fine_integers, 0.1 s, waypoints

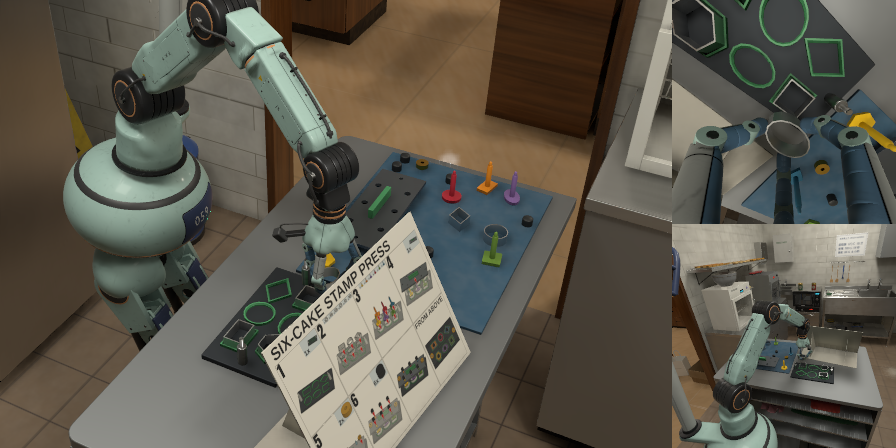R 478 -275 88, -1 0 -100, 1 100 0, 42, tips 0 -29 146, 25 14 146, -26 14 146. Base. Camera 869 -1511 1211, -23 76 -61, 95 30 2
47815,-27510,8835,-224,-31267,-7,4211,0,-2855,14594,2540,1441,14632,-2563,1442,14623,0,0,0

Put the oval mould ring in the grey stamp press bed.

45903,-30967,8141,1846,-31217,70,2828,0,-2131,14368,1423,812,14193,-1599,938,14274,14,16,-1
